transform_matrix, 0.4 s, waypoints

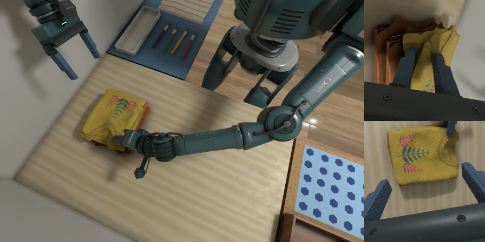R 559 -287 261, 9 46 -88, 85 42 31, 101. L 638 -121 71, 33 -74 -58, 24 -53 82, 26. Base. Camera 631 146 684, -29 -25 -93, -68 74 1
right matrix: -0.512 0.854 0.090 0.559 0.783 0.421 0.458 -0.287 0.353 0.305 -0.884 0.261; gripper: 0.101
left matrix: 0.913 0.238 0.332 0.638 0.409 -0.528 -0.745 -0.121 -0.002 0.815 -0.579 0.071; gripper: 0.026
base: 0.000 0.000 0.000

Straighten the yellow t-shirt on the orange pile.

right matrix: -0.512 0.854 0.092 0.559 0.783 0.420 0.458 -0.287 0.352 0.306 -0.884 0.260
left matrix: 0.911 0.241 0.336 0.641 0.413 -0.531 -0.740 -0.126 0.000 0.812 -0.583 0.074
